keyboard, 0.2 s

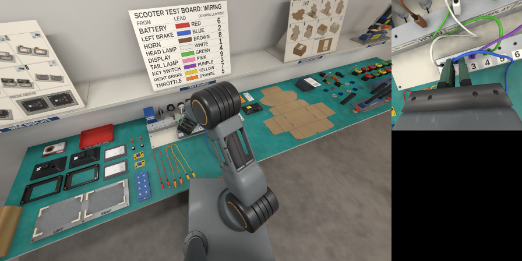R -70 673 495, -12 81 57, 98 -1 21, 12. Base. Head 0 55. Camera 1559, 0 82 57, 100 0 0

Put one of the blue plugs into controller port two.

> d1 f5 s1 x12
